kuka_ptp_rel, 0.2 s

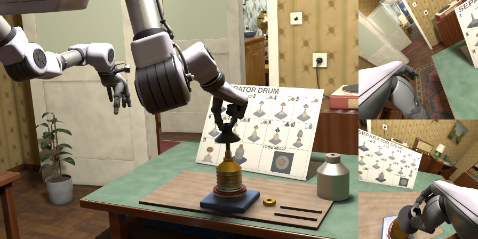R joints -32 17 124 -16 -67 71, 309 -386 238, 14 11 -98, 60 -80 0, 11, tips 14 28 124, 22 61 125, 5 45 63, -12 43 56, -28 40 51. L joints 29 -14 63 164 56 -172, 635 25 223, 0 0 -100, -100 0 0, 96, tips 15 12 123, 26 -105 124, 5 -106 125, -16 -106 122, -40 -102 103. Torso joints 672. Base. Camera -1055 -567 575, 95 22 -22, 21 -98 -6

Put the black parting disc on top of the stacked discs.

R: PTP_REL {A1 1.55, A2 -1.98, A3 -4.60, A4 -1.36, A5 1.77, A6 0.80}
R: GRIP(0.0)
